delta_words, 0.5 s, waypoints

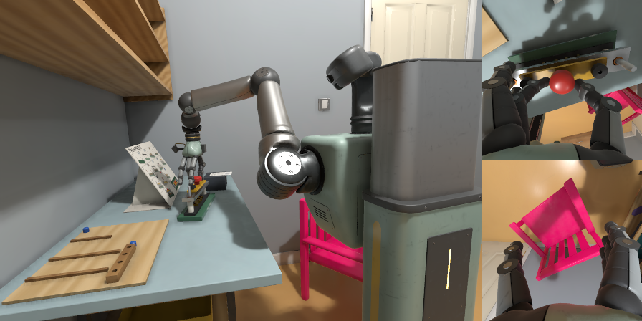R 627 204 1188, 0 100 0, -96 0 -27, 126, tips 0 -75 145, 23 74 147, 0 74 147, -23 74 147. L -191 206 955, 0 100 0, 36 0 93, 37, tips 0 29 145, 23 -77 145, 0 -26 147, -23 -77 145. Base. Camera 338, -1 15 99, 100 6 0

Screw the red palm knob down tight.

R left 1 L left 1 up 1 cw 58 close 15t500493498i500500500m500511497r500499499 B500500499
